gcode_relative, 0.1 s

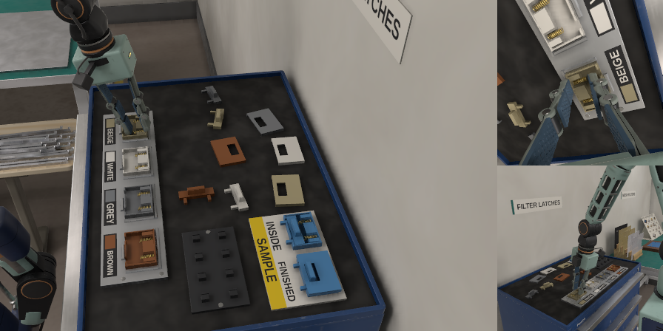R 404 65 39, 24 0 -97, -95 18 -24, 27. Camera 454 -837 716, 15 73 -67, 98 -18 2

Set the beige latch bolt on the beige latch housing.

G4 P0
